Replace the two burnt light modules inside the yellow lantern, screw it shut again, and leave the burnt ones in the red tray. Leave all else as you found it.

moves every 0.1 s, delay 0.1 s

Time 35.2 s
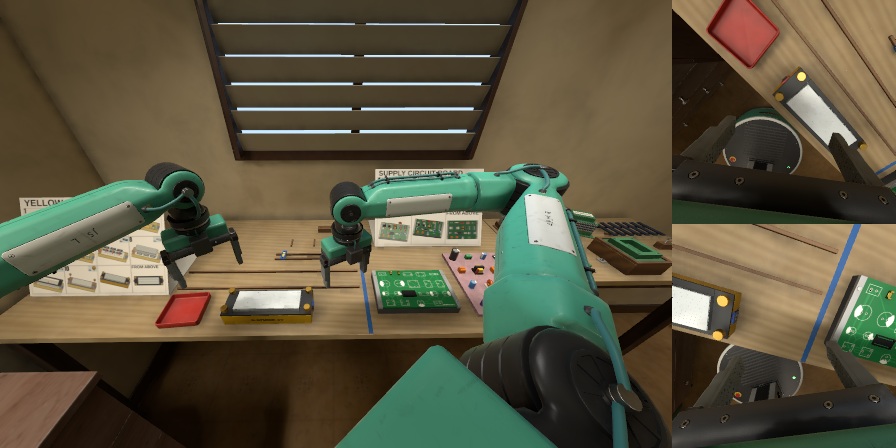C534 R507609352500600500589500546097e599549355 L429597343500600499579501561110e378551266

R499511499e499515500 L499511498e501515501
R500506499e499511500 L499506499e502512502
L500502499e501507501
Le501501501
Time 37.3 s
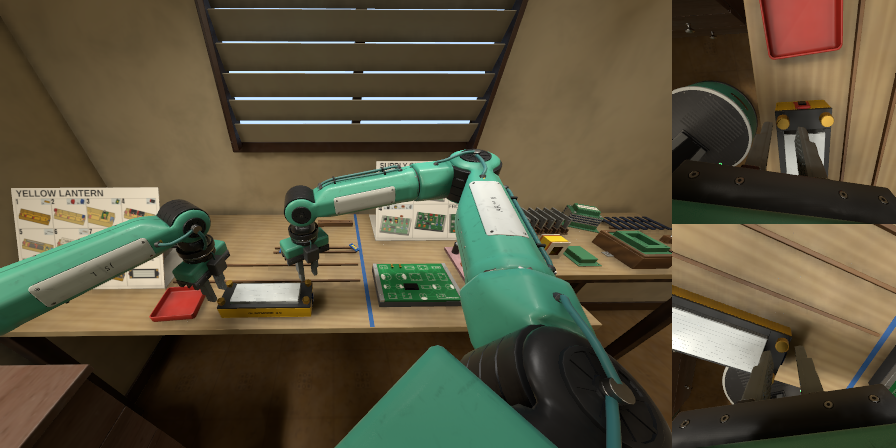C534 R482614358500600500585500552026e573546366 L426615343500600499522501597027e376560264

L500499498
hold
L500498498
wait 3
R499500499500524500500 L500501498500524500500
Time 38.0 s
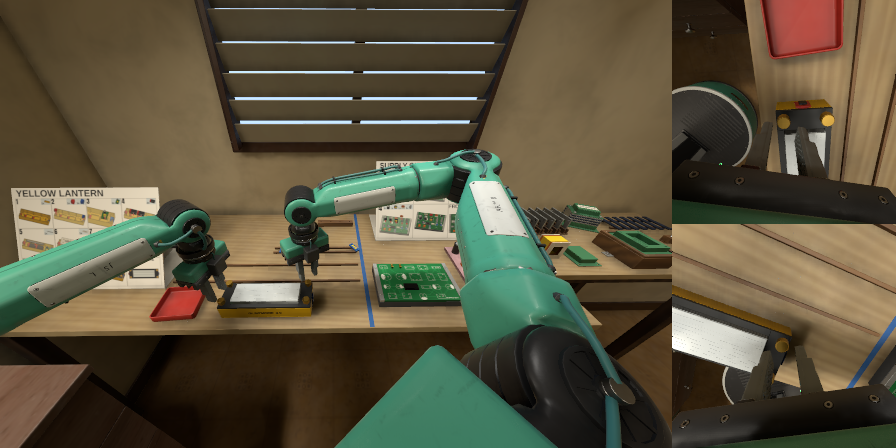C534 R482614358500600500585500552026e573546365 L426615343500600499522501597027e376560264

R498502499500549500500 L501503498500549500500
R498505498500557500500e495498501 L502504498500558500500
R499507498501557500500 L502505499501558500500
R499508498501558500500 L501506499501558500500
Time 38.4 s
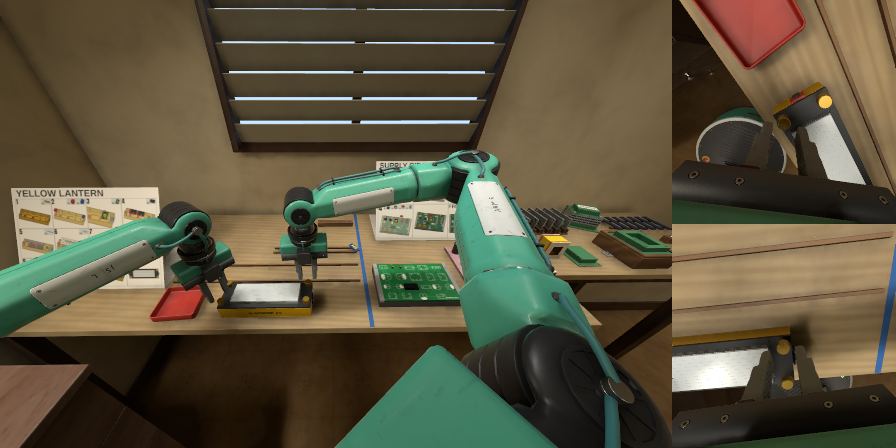C534 R481616358500600499600500498026e572546366 L427616342500600499572501570027e376561264

R500508499500558500500 L499507499500558500500
R500507500500558501500e499502501 L499505499500558500500
R500505499501554501500e498497500 L500504499501555501500
R500502498501533500500e497500501 L500502498501534501500
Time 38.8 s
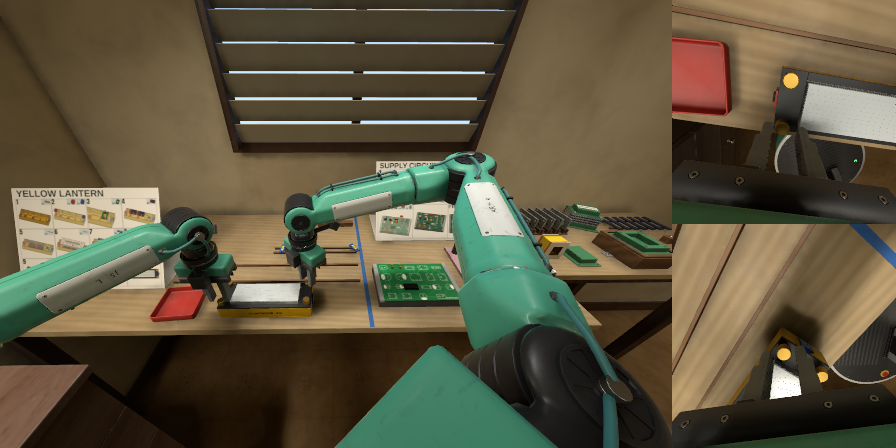C534 R481620358500600499563500422026e572547366 L427620343500600499599499489027e376563264

R500500498500512500500 L500500498500512500500
hold
hold
R500500499 L498502499
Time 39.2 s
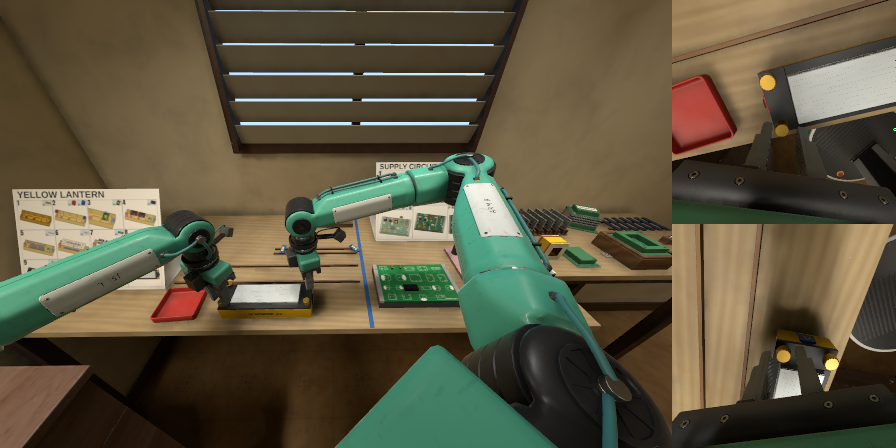C534 R481621358500600500537500407026e572548366 L427621343500600500592500460027e376563264

R500501499500500500486 L497504498500500500485
L498503498
hold
hold
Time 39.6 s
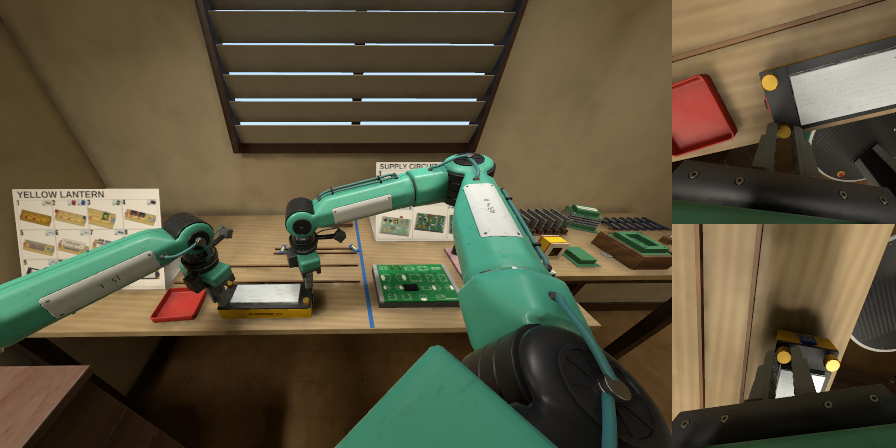C534 R481622358500600500537500407016e572548366 L426622343500600500592500460016e376564264

R500499499500496500500 L500500499500496500500
R500499499500475500494 L500500499500475500494
R500499499500453500500e496499500 L500500499500453500500
R500499499500442500500 L500500499500442500500
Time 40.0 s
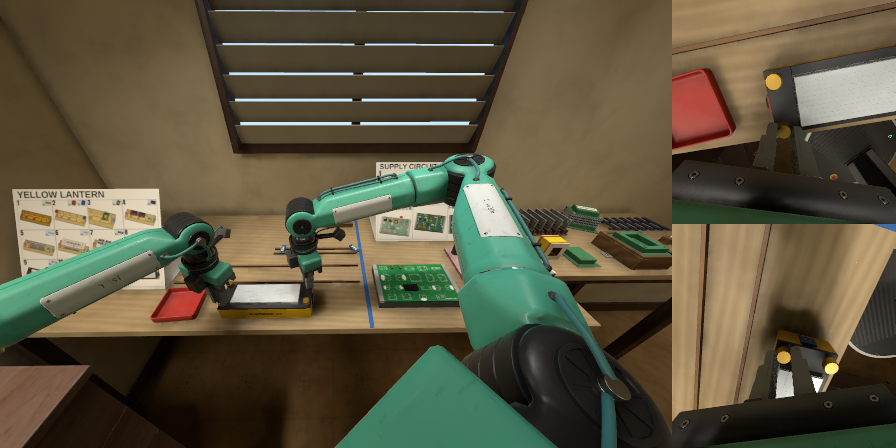C534 R481622358499600499551500414016e572549366 L426622343500600500597500474016e376564264

R500499499501440500500 L500500499500440499500
R500499499500440500500e499503501 L500500499500440499500
R500499499500441499500 L499500499500440500500
R500499499500441500500e498499500 L499500499500441500500
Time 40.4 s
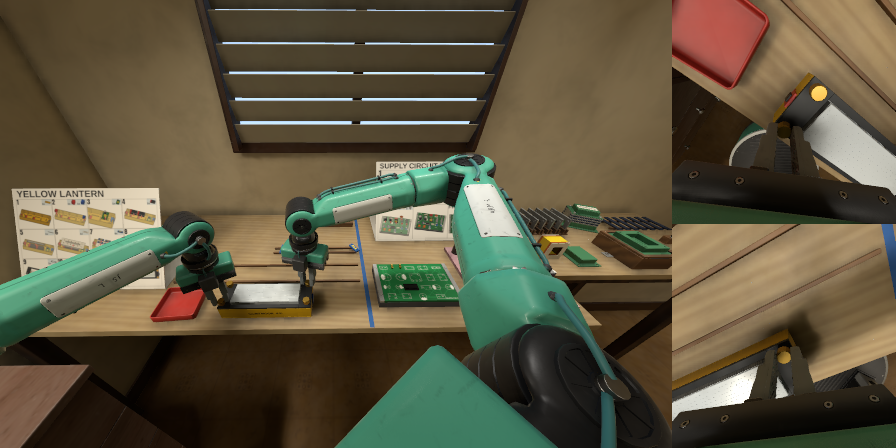C534 R481621358499600500599500485016e572549366 L426622343500600499581500558016e376564264

R500499499500440500500 L499500498500440500500
R500499499500440499500 L499500498501440500500
R500499499500441500500e499503501 L499500498500441500500
R500499499501441500500 L499500498500441500500
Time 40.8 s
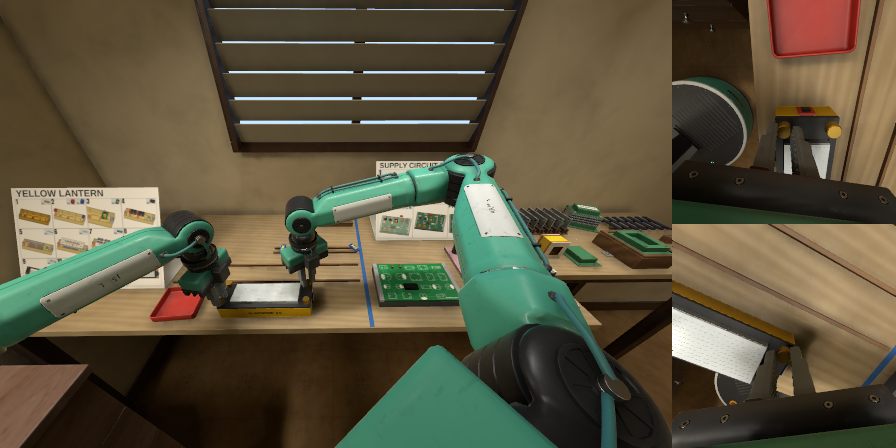C534 R481621358500600499574501568016e572549366 L426621343500600500505500600016e376565264

R500499499501440500500e498499500 L499500498500440500500
R500499499500440500500 L499500498500440500500e501502501
R500499499500440499500 L499500498500440500500
R500499499500441500500 L499500498500440500500
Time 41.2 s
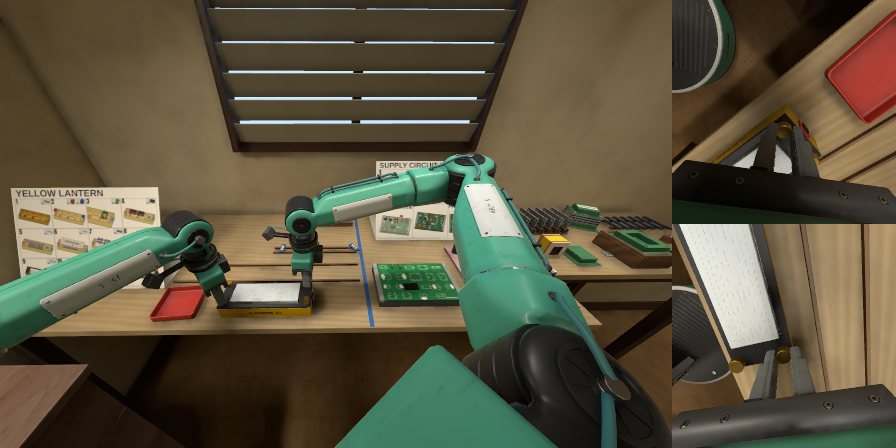C534 R481621358499600500493500600016e572548366 L426621343500600500425500566016e376566264

R500499499500441500500 L499500498500441500500
R500499499500440500500 L499500498500441499500
R500499499500440500500e497499500 L500500498500440499500
R500499499500440500500 L500500498499440500500
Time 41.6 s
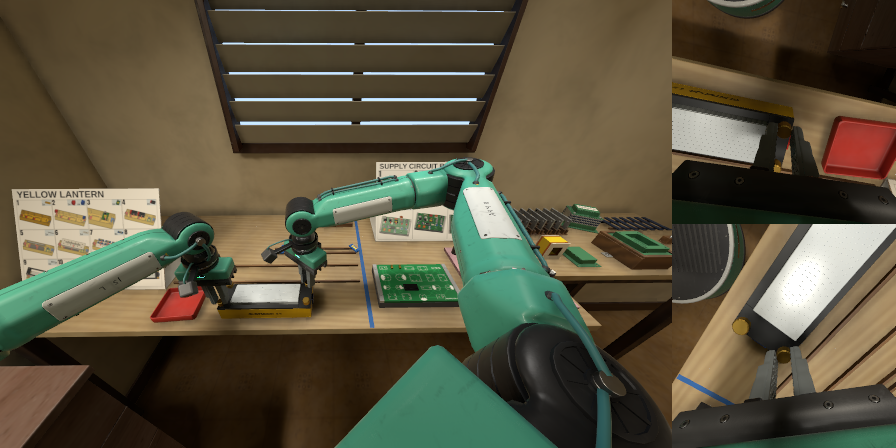C534 R481621358500600500418500557016e572551366 L426622343500600501401500483016e375567264

R500499499501445500510 L500500498499445500510e502500502
R500499499501465500509 L500500498500465500509
hold
L500499498500498500500
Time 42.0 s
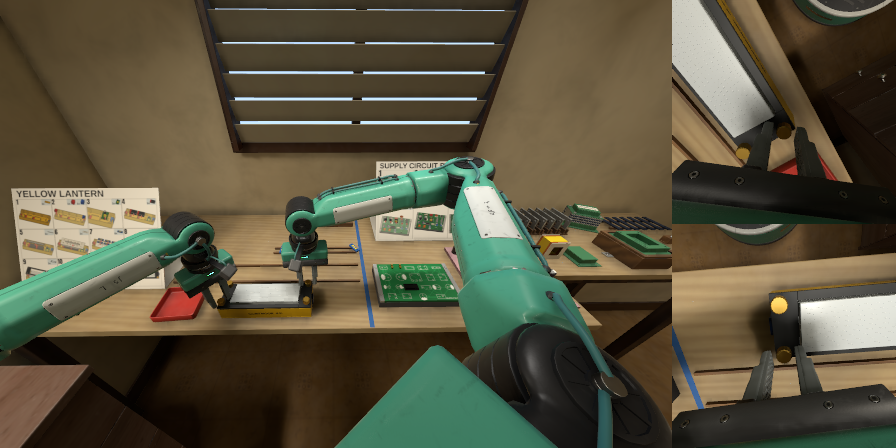C534 R481621358500600500401500486025e572550366 L426622342500600500439500421025e376567264

R500499498500504500500 L499499499500504500500
R500499498500525500500 L500499499500525500500
R500499499500547500500e497498500 L500499499500547500500
R500499499500558500500 L500499499500558500500
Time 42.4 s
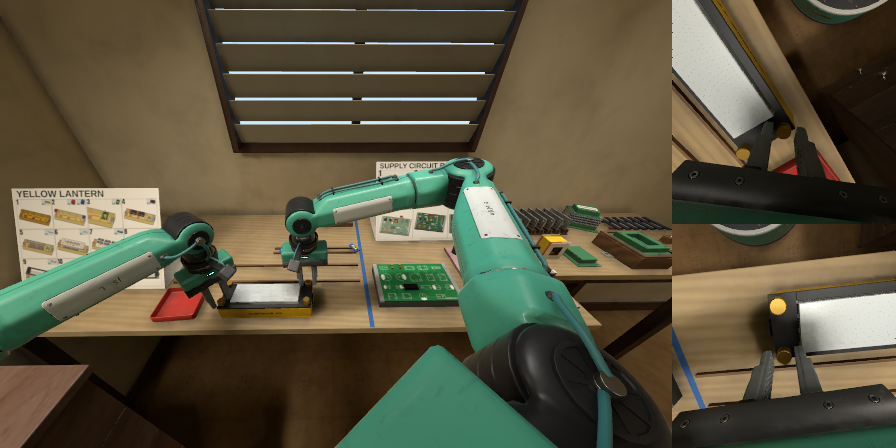C534 R481621358500600500400500500025e572550366 L426622342500600500429500430025e376567264

R500498499500560500500 L500499499500560500500
R500499499500560500500e498499501 L500498499500560500500
R500499499500559500500 L500499498500559500500
R499499498500559500500 L500499498501559500500
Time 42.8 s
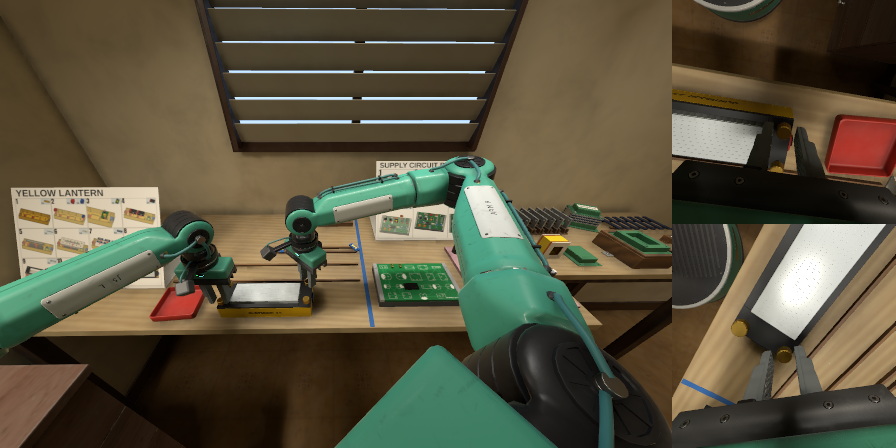C534 R481621358500600500437500577025e572550366 L426622343500600500401500511025e376566264

R500500499500559500500e497499500 L500500499501559500500
R500499499501559500500 L499499499501560501500
R500498499501560500500 L500499499500560501500
R500499498500560500500e498500501 L500498499500559500500
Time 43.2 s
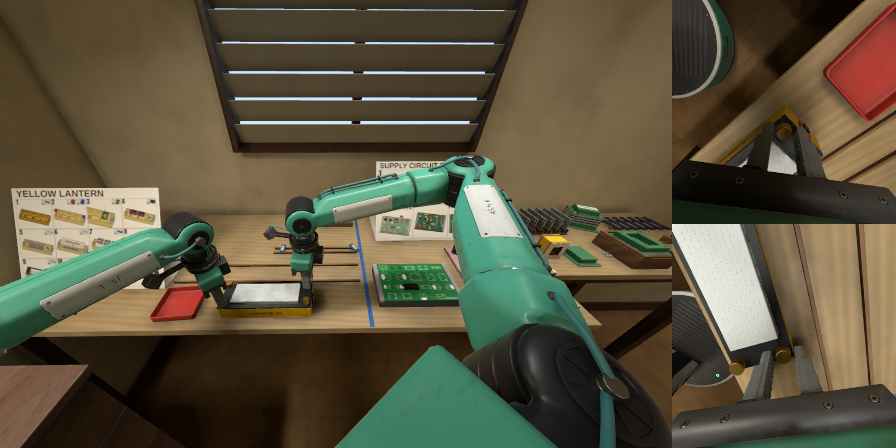C534 R481621358500600500520500598025e572549366 L426622342500600500446500584025e376565264

R500499499500559500500 L500499499500559500500
R499499499500559500500e496496500 L499499498500560500500
R500499499500560500500 L500500498500560500500
R500499499500560500500 L500499499500559500500
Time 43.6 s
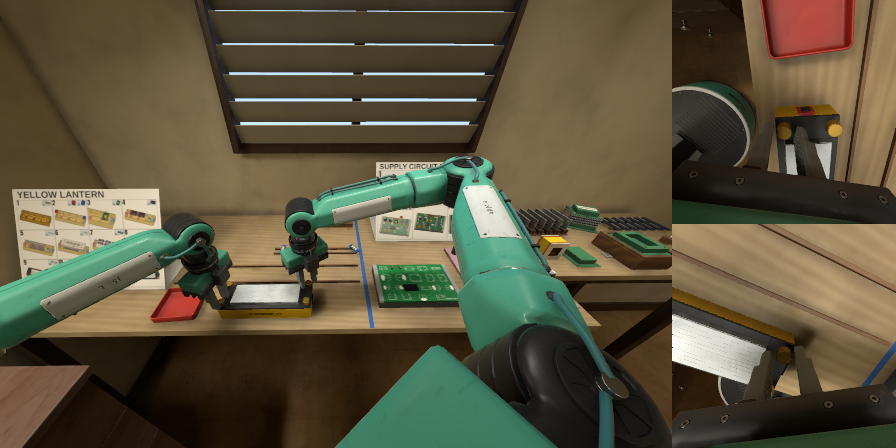C534 R481621358500600500589500545025e571549366 L426622342500600500532500595025e376565264

R500499499500559501500e498498500 L500499499500559500500
R500499499501559501500 L500499499500559501500
R500498498501559500500 L500499498501560500500
R500499498500560500500e498501501 L500499498500560500500
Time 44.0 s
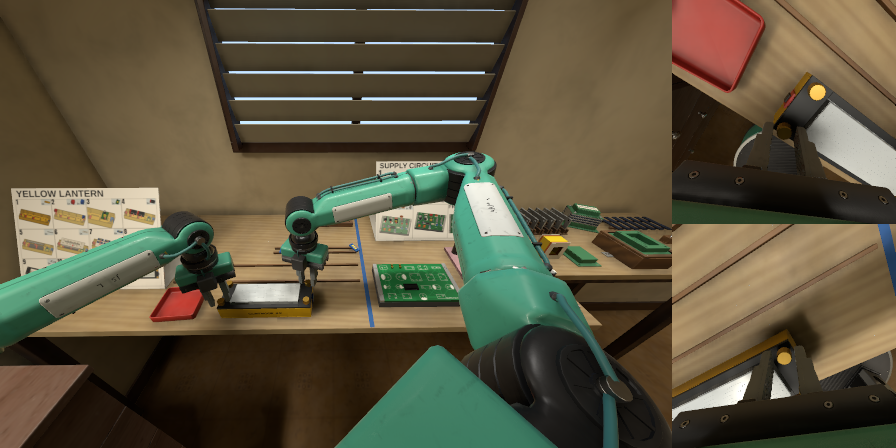C534 R481621358499600500591500458025e572548366 L426622342500600500594500534025e376564264

R500499499500555500500 L500500499500555500500
R500499499500534500500 L500499499500534500500
R500500499500513500500 L500499499500512500500
hold
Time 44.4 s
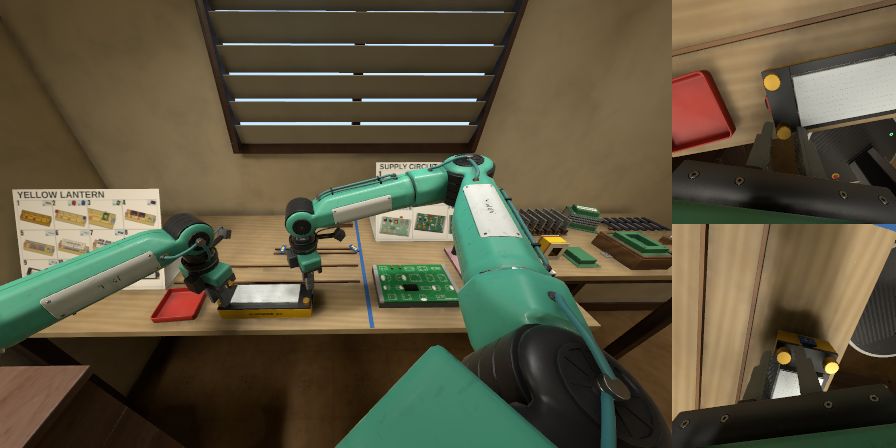C534 R481622358500600499539500408025e572549366 L426623342500600500592499462025e376564264

hold
R500499499501499500489 L500499498501500500489
hold
R500498498500500500500
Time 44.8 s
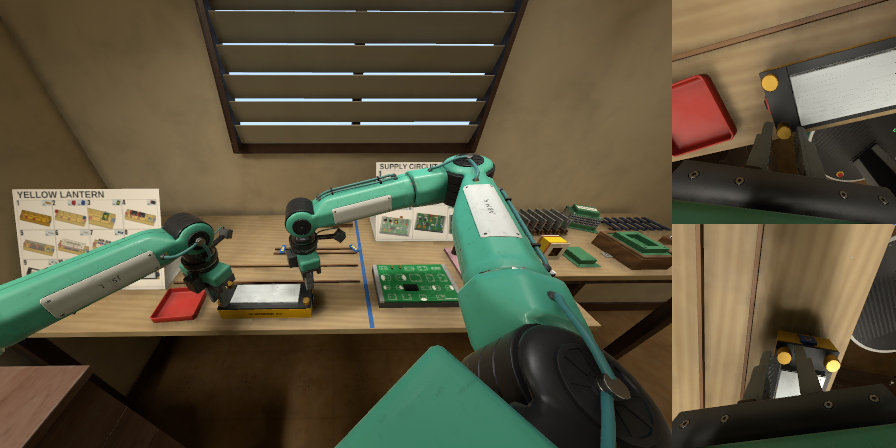C534 R481622358500600500537500407025e572549366 L426622342500600500592500460025e376564264

hold
R500498498500496500500e499498500 L500499499500496500500
R500498499500475500496e499498500 L500499499500475500496
R500498499500453500500 L500499499500453500500
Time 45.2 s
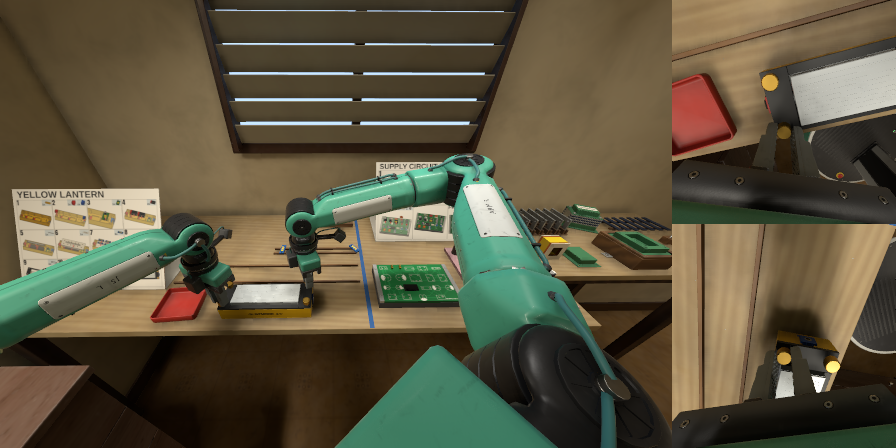C534 R481622358500600500539500408017e572548366 L426622342500600500593500462017e375564264

R500498499500442500500e498500500 L500499499500443500500
R500498498500441500500 L499499499500441500500
R500498498500441500500 L499499499500440499500
R500499499500440499500e497501501 L500499499500440499500
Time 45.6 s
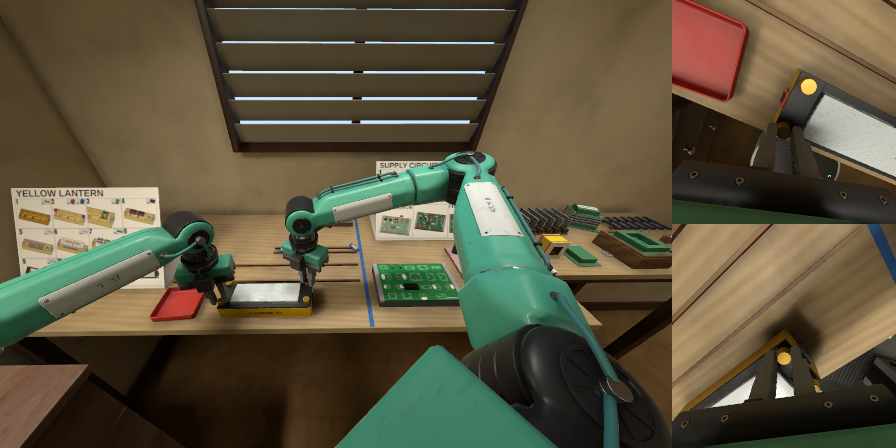C534 R481621358500600500593500463016e572547366 L426621342500600500592500539016e376564264

R500498499500440499500 L499499499500440500500
R500498499500441500500 L499499499500440500500
R500499499500440500500e500502501 L499499499500440500500
R500499499500440500500 L499499498500441500500
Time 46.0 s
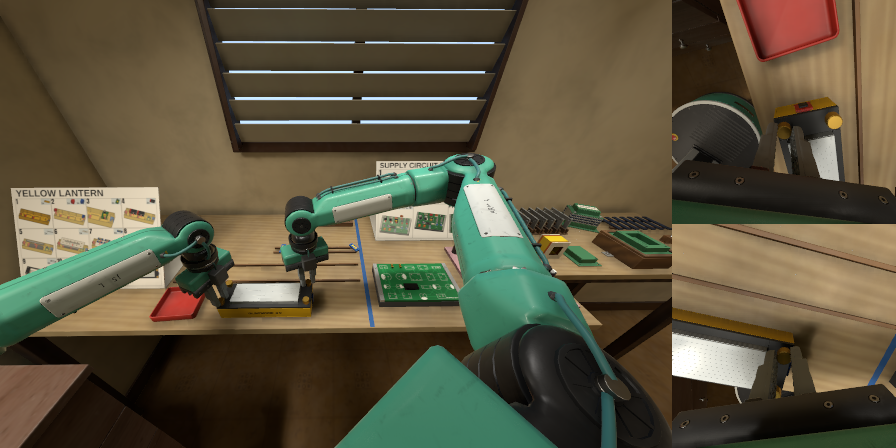C534 R481621358500600500587501550016e572549366 L426621343500600499527500596016e376565264

R500498499500441499500e498500501 L499499498500441500500
R501498499500441499500 L499499498500441500500
R501498499500440500500e499500500 L499499498500440500500
R501498499500440500500 L499499498500440500500
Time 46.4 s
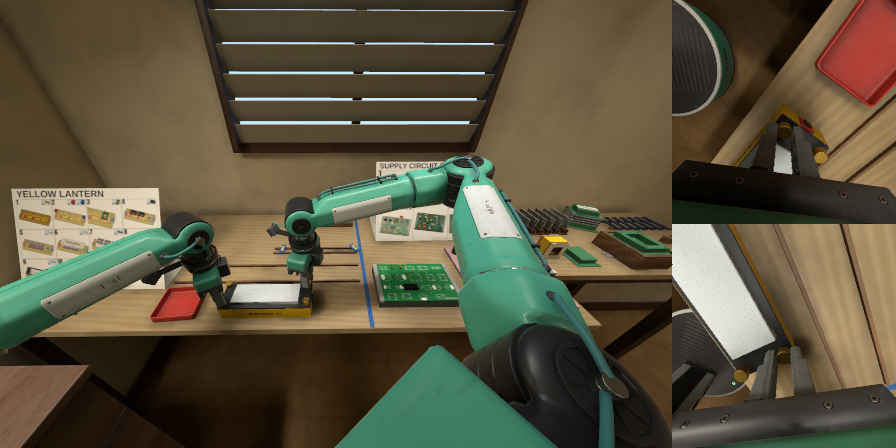C534 R481621358500600499515501599016e572550366 L426622343500600500442500581016e376566264

R501498499501441500500 L499499498500440500500
R501498499501440500500e498499500 L499499498499440500500
R501499499501440499500 L499499498499441500500e501498501
R500499499501441499500 L499499498500440500500
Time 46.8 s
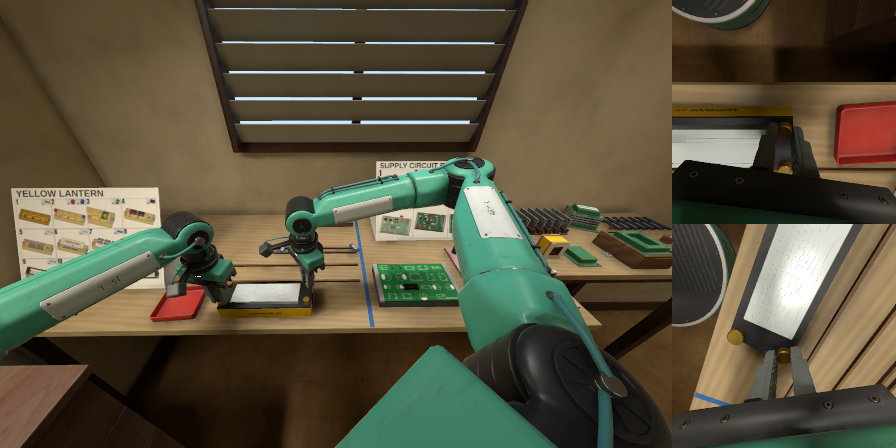C534 R481621358499600499432500574016e572549366 L426621343500600500400500505016e376566264

R500499499500440500500 L500499498500440500500
R500498499500440500500e500503501 L500499498500441499500
R500498499500441500500 L500499498500441499500
R500499499500441500500e497499500 L500499498500440499500
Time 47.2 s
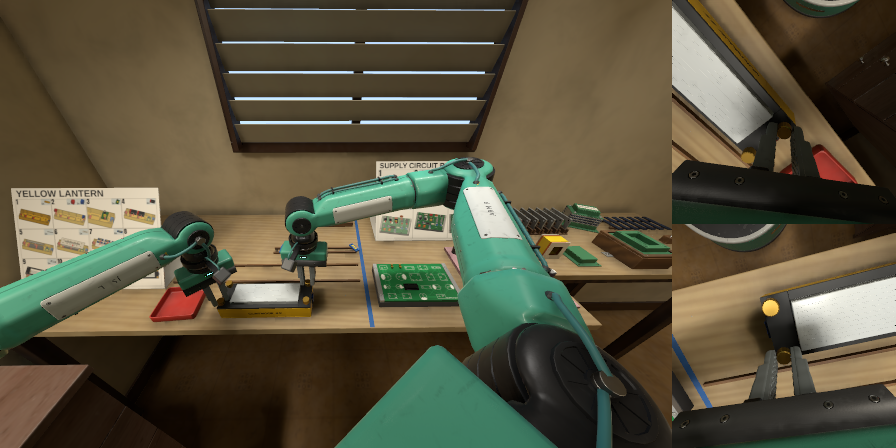C534 R481621358500600500400500493016e572551366 L426622342500600500433500425016e376566264

R500499499500441500500 L500499498500440500500
R500498498500440500500 L500499499500440499500
R500499498500440500500e499502501 L500499499500441499500
R500498498500444500510 L500499499500445499510
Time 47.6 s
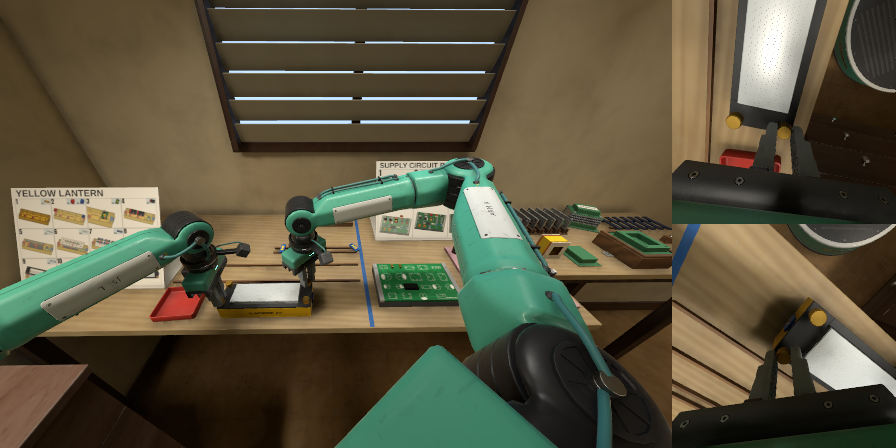C534 R481621358500600500443500418016e572551366 L426621342500600500517500402016e376567264

R500498498500465500509 L500499499500465500508
R500499499500488500500 L500499499500488500500
L500499499500498500500
R500499499500504500500 L500499499500504500500
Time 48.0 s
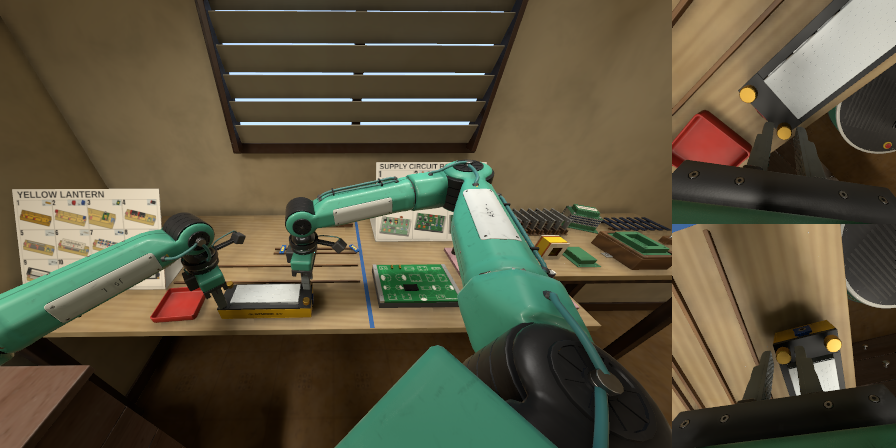C534 R481621358500600500493500400025e572552366 L426622343500600500565500424024e376568264

R500499499500525500500e497498500 L500499498500525500500
R500499499500548500500 L500499498500547500500
R499498499501558500500 L499499499500558500500
R500499498501559500500e498499501 L500498499500560500500
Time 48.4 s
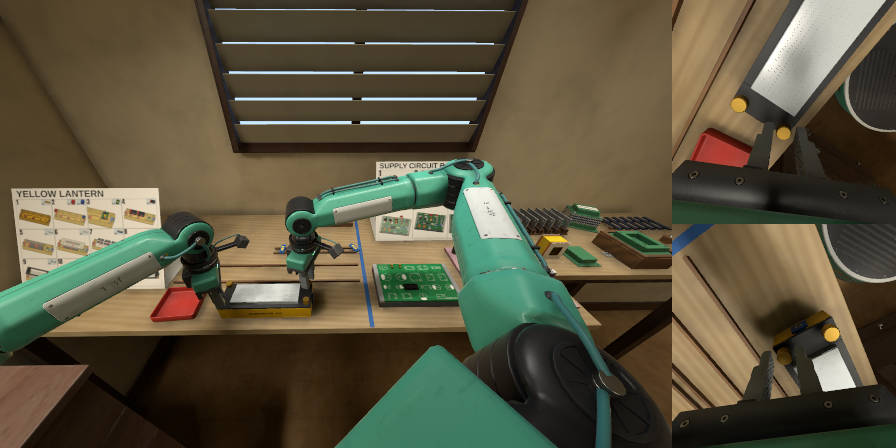C534 R481621358500600500458499409025e572551366 L426622342500600500534500406024e376568264

R500499498500559500500 L500499499501559500500
R500499499500560500500e497496500 L500499499501560500500
R500499499500560500500 L500500498500560501500
R500498499500560500500 L500499498500560501500
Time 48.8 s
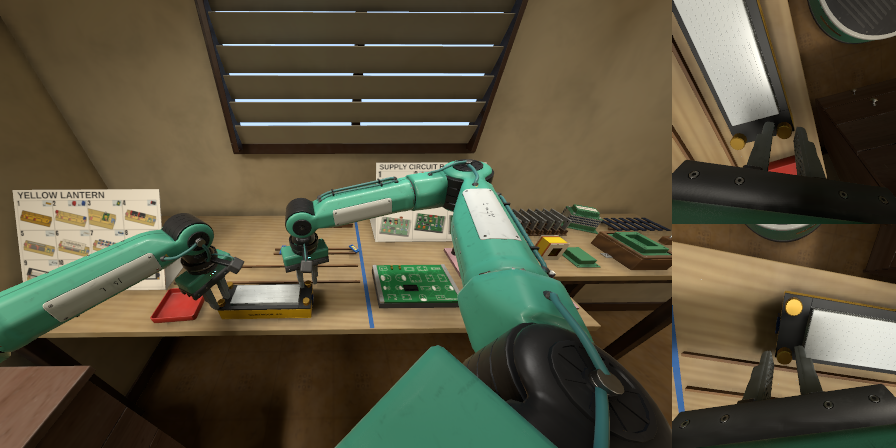C534 R481622358500600500403500476025e572551366 L426622343500600500447500415024e376567264

R500499499500559500500e498499501 L500499499501559500500
R500500499501559500500 L500499499501559500500
R500499498501559500500 L500499498500559500500
R500499498500560500500e497499500 L500500499500560500500
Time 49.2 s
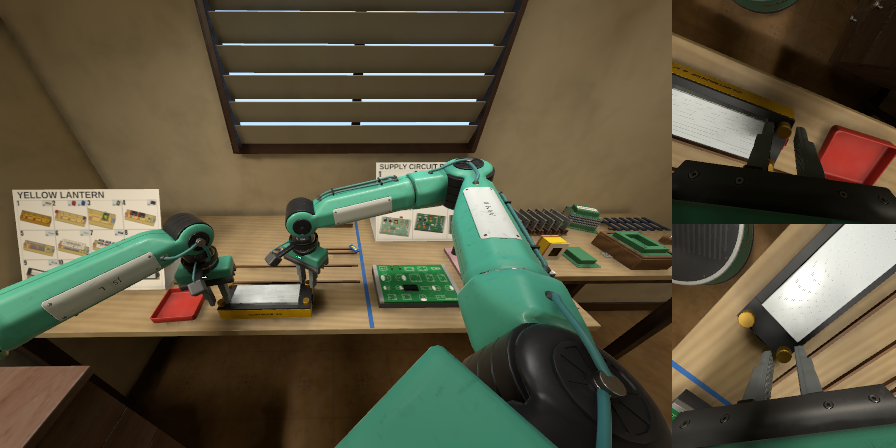C534 R481622358499600500421500561025e572551366 L426623343500600500401500488024e376566264

R500499499500560500500 L500499499500560500500
R500499499500560500500e496497500 L500499499501560500500
R500498499500559500500 L500498499501559500500
R500498499500559500500 L499499499500559501500
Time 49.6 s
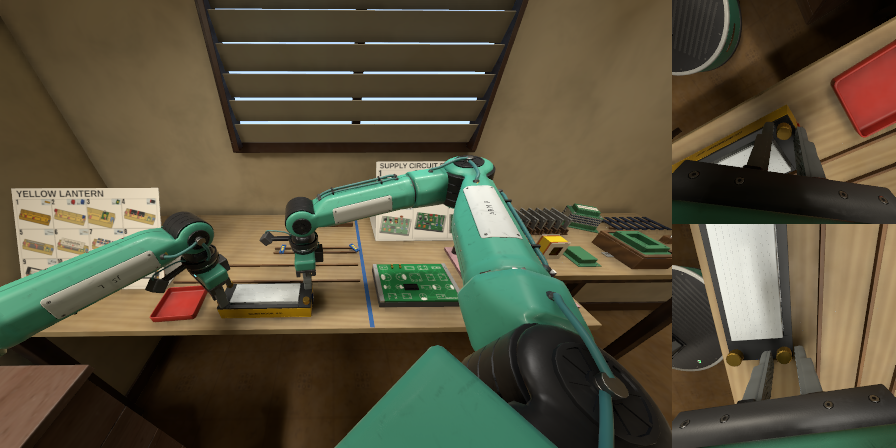C534 R481621358500600500499500600025e572549366 L426622342500600500429500570024e376565264

R500500499500560500500e498501501 L499499499500559501500
R500500499500560500500 L500499499500560500500
R499499499501559500500e497496500 L500499498500559500500
R500499499501559500500 L500500498500559500500
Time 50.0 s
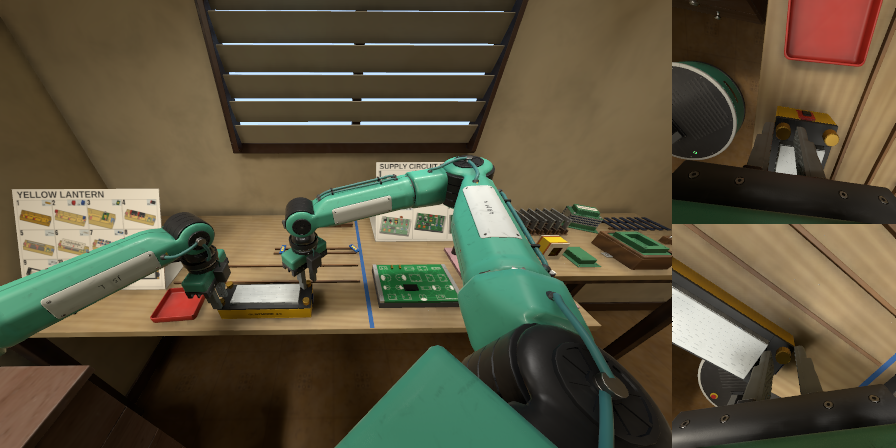C534 R481622358500600500577500564025e572550366 L426622343500600500510500599024e376565264

R500498498500559501500 L500499499500560500500
R500498498500560501500e498498500 L500499499500560500500
R500499499500560500500 L501499498500559500500
R499499499500560500500 L500499498501560500500
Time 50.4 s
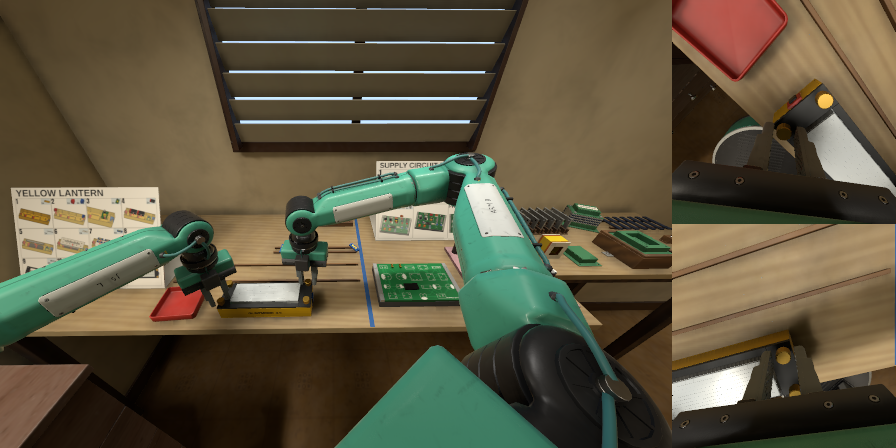C534 R481621358500600500598500480025e572548366 L426621343500600500584500554024e376564264

R500500499500559500500e498499501 L499499499501560500500
R500499499501555500500 L500499499500555501500
R500498499501535500500 L500500499500534501500
L500500499500512500500
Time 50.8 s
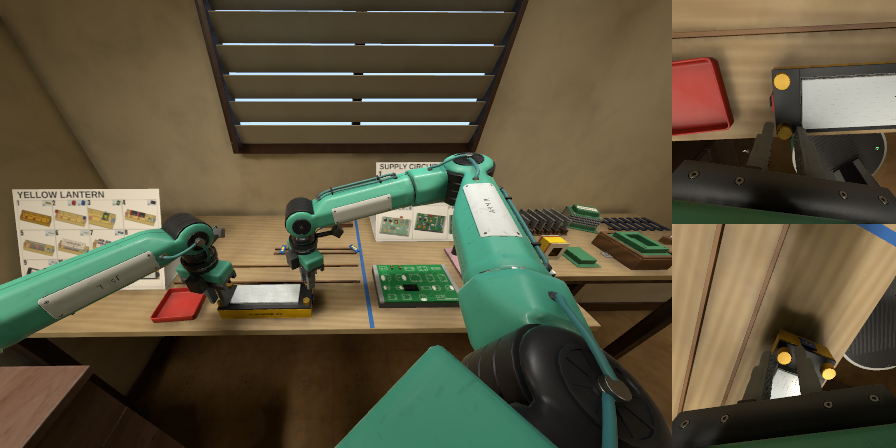C534 R481622358500600500547500412025e571548366 L426623342500600500596500470024e376564264

R500499499 L500499499500502500500
hold
R500499498500500500489 L500499498500500500490
hold
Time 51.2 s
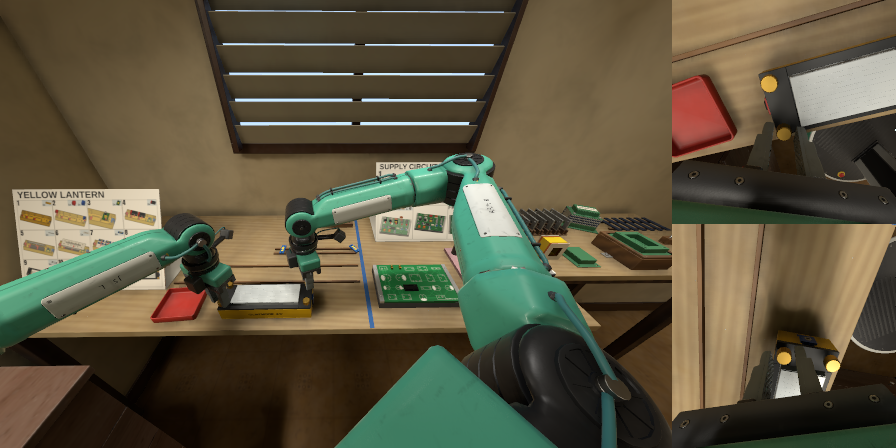C534 R481622358500600500537500407025e571548366 L426623343500600500592500460024e376564264

hold
R500499499500500500496 L500499499500500500496
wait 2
R500499499500496500500 L500499499500495500500
R500499499500475500500 L500499499500475500500
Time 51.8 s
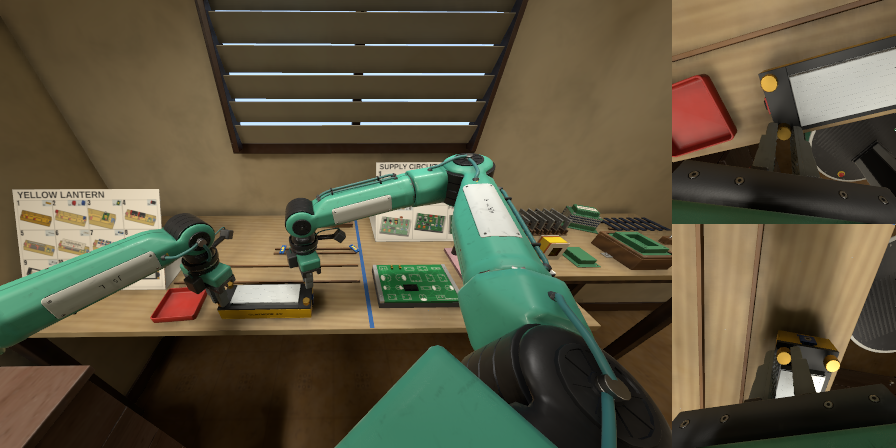C534 R481622358500600500537500407017e571548366 L426623342500600500592500460016e376564264

R500499499500453500500e498500500 L500499499501453500500
R500499499500443500500 L500499499501443500500
R500499499500441500500 L500498499500441499500
R500499499500440500500e499502501 L500498499500440499500
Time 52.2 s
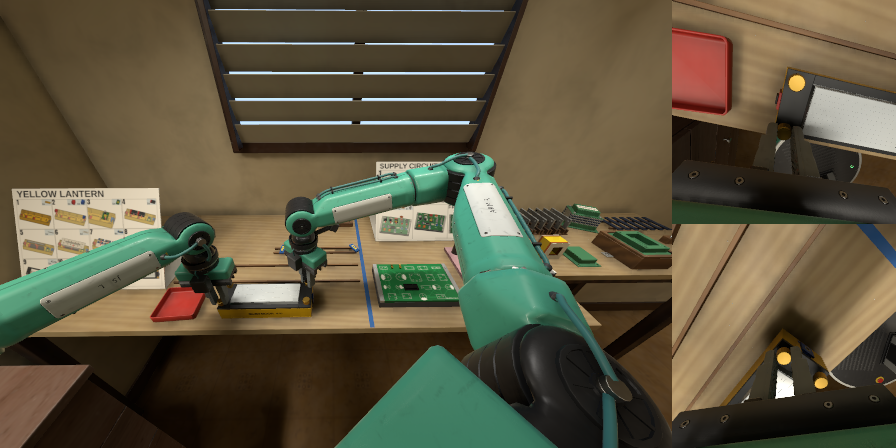C534 R481621358500600500582500443016e572548366 L426622343500600500599500517016e376564264

R500499499500440500500 L500499499500440500500
R500499498500440500500e496499500 L500499498500441500500
R500499499500440500500 L500499499500440500500
R500499499500441499500 L500499499500440500500
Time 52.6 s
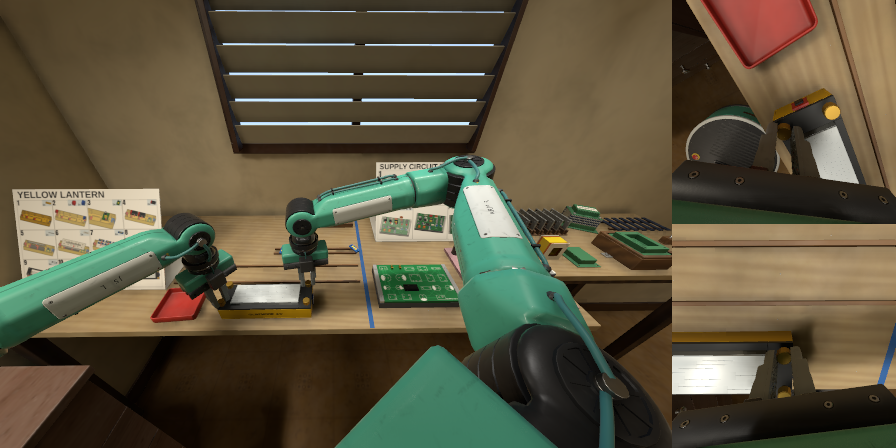C534 R481621358499600500596501529016e572549366 L426622343500600500548501588016e376565264

R500499499500440500500e498502501 L500499499501440500500
R500499499500440500500 L500499499501441500500
R500499499500441500500 L500498499501441499500
R500499499500441500500e498500500 L500498499500440499500
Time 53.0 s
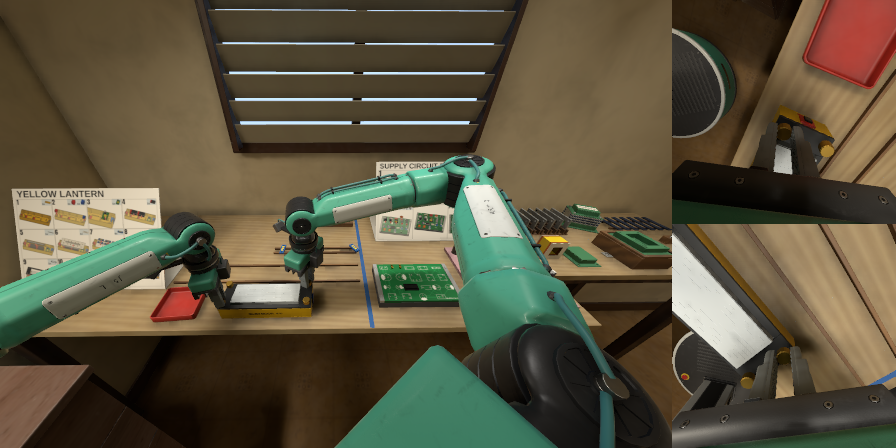C534 R481621358500600499537501593016e572549366 L426622343500600500461500592016e376565264

R500499499501440500500 L500499499500440500500e501499501
R500499499501440500500 L500499499500441500500
R500499499500441500500 L500499499500441500500
R500499499500441500500 L499499499500440500500
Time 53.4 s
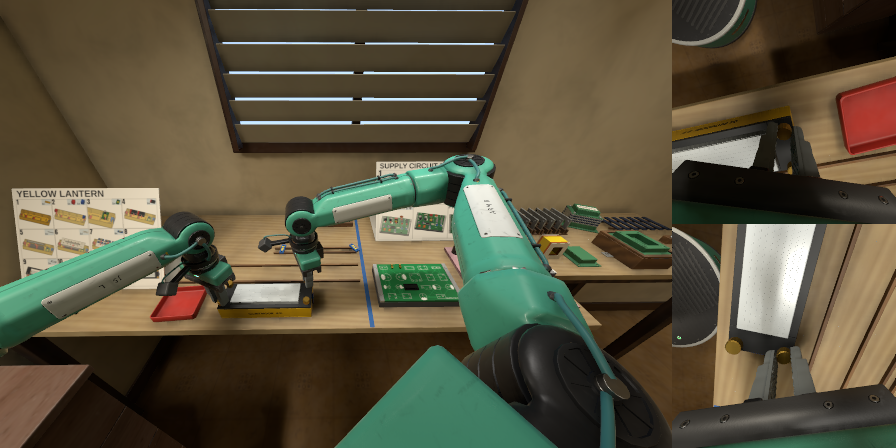C534 R481621358500600500450500587016e572549366 L426622343500600500404500527016e376565264

R500499499500440500500e498500500 L499499499500440500500
R500499499500440500500 L499499499500440500500
R500499499500440500500 L499498499501440500500
R500499499500441500500e498502501 L500498499500441500500
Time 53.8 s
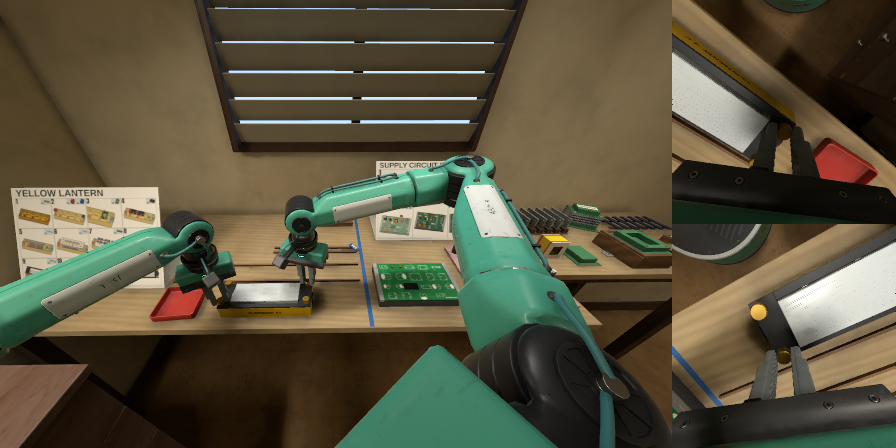C534 R481620358500600499401500515016e572549366 L426621343500600500419500442016e376566264

R500499499501441500500 L500499498500441499500
R500499499501440500500 L500499498500440499500
R500499498500440500500e497500500 L500498498500440500500
R500499498500441500500 L499498499500441500500
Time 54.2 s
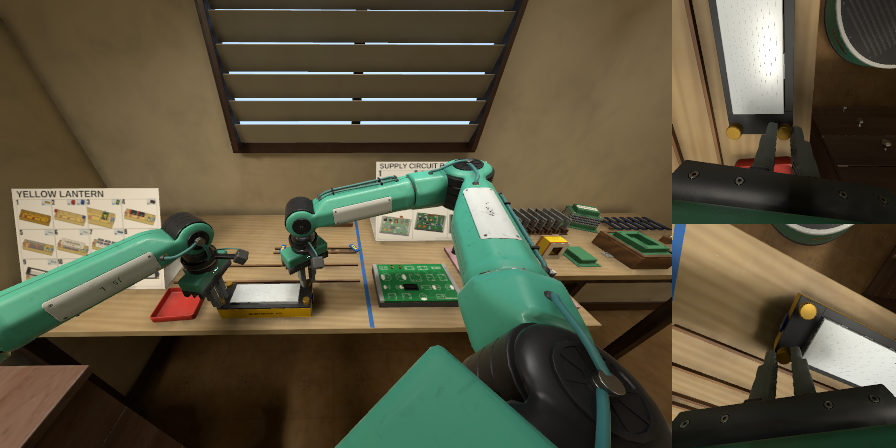C534 R481621358500600500426500432016e572551366 L426622343500600500495500400016e376568264

R500499498500445500510 L499498499500445500510
R500499498500465500508 L499498499500465500508
R500499498500487500500 L500499498500487500500
R500499499
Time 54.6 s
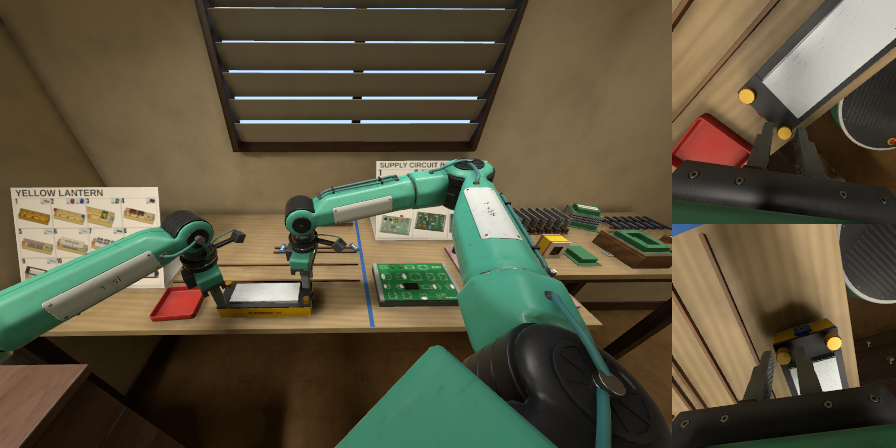C534 R481620358500600500491500400024e572551366 L426621343500600500564500423024e376568264

R500499499500504500500 L500500499500504500500
R500499499500525500500e498498501 L500499499500525500500
R500499499500548500500 L500499499500548500500
R500499499500558500500e496496500 L500499498500558500500
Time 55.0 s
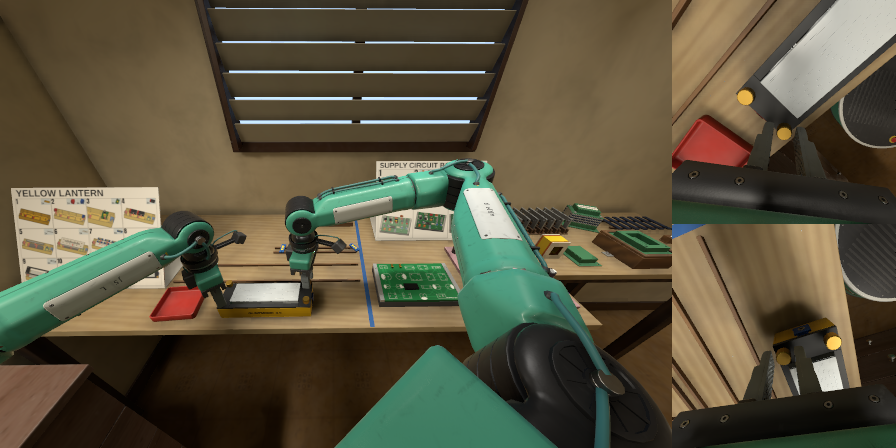C534 R481621358500600500478500402024e572552366 L426622342500600500553500415024e376568264

R500500499500560500500 L500500498500560500500
R499498499501559500500 L500498499501560500500
R500498498501559500500e499500501 L500498499501559500500
R500499498500560500500 L500499499500559501500
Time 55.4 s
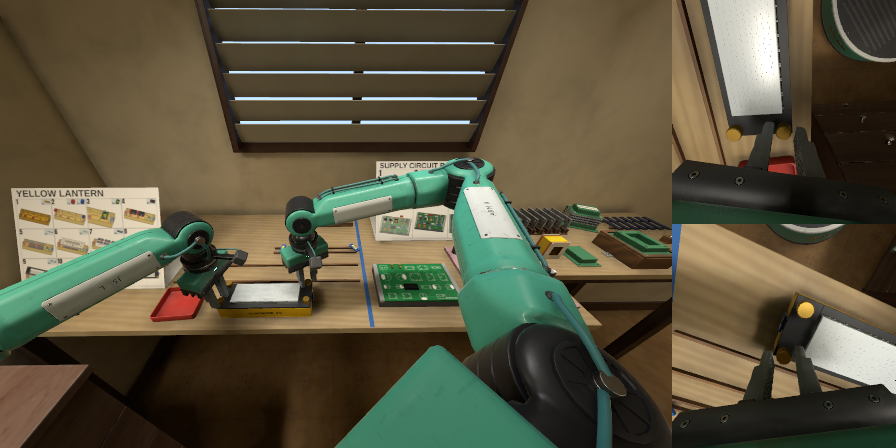C534 R481621358500600500411500455024e572551366 L426622342500600500468500405024e376567264

R500499499500560500500e497497500 L500500499500559501500
R500499499500560500500 L500500499500560500500
R500498499500559500500 L500499498500560500500
R500498499500559500500e498497500 L500498498501560500500
